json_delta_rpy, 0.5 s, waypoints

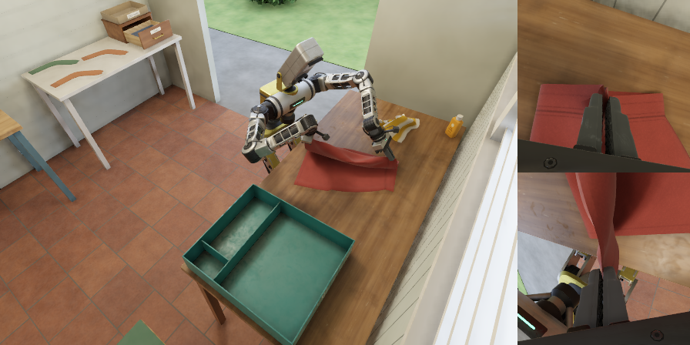R 345 -150 195, -31 43 -85, 40 -75 -53, 2. L 658 110 109, 63 20 -75, 30 -95 0, 6. Base. Camera 1065 -1017 1180, -54 40 -74, 64 76 -5

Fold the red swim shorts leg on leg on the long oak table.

{"right": {"position": {"x": 22.9, "y": -42.3, "z": -49.0}, "rotation": {"roll": 3.1, "pitch": -0.9, "yaw": 0.4}, "grip": 0.00}, "left": {"position": {"x": 12.2, "y": -22.8, "z": -23.4}, "rotation": {"roll": -0.1, "pitch": -0.5, "yaw": 3.9}, "grip": 0.07}}
